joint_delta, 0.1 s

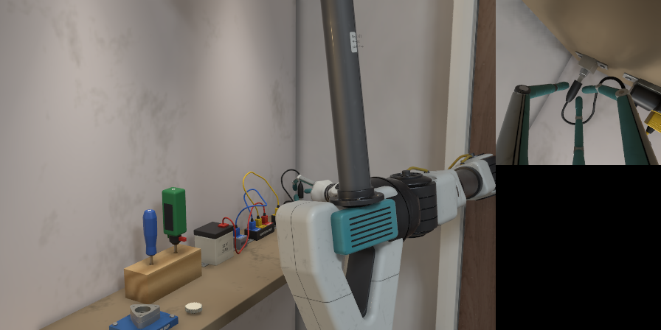R joints 93 84 -109 98 -24 -31 28, 750 -584 72, 94 -26 -21, 26 97 -2, 26, tips 0 -29 198, 11 9 197, -13 9 197. Torso joints 228. Base. Camera -611 755 590, 75 -62 -22, -64 -77 -2

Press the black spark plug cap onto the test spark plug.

R500500500500500500500516t500497501i512504502m492503502 B500500500
